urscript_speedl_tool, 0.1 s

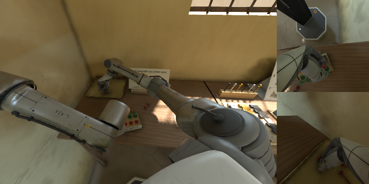R -248 546 577, 3 98 -18, -99 0 -17, 0, tips 19 44 122, 19 58 123, 7 47 79, -11 43 70. L -136 477 286, -37 54 76, -24 -84 48, 20, tips 15 -31 134, 27 -68 136, 8 -67 135, -11 -46 64. Base. Head -34 43. Camera 1387, 0 69 73, 100 0 0

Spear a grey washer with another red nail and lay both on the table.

speedl(in_tool([0.000, 0.000, 0.000, 0.00, 0.00, 0.00]), a=5) # right
rq_move(254) # right
set_thumb([0.005, 0.011, -0.003]) # right
set_index([0.006, -0.016, -0.003]) # right
set_middle([0.000, 0.001, -0.018]) # right
set_ring([0.000, 0.001, -0.017]) # right
speedl(in_tool([-0.001, -0.020, -0.015, 0.18, -0.01, 0.00]), a=5) # left
rq_move(205) # left
set_thumb([0.000, 0.000, 0.000]) # left
set_index([0.000, 0.000, 0.000]) # left
set_middle([-0.010, 0.003, -0.001]) # left
set_ring([0.005, 0.005, 0.015]) # left
set_base([0.000, 0.000, 0.00])
set_head([0.00, 0.00])
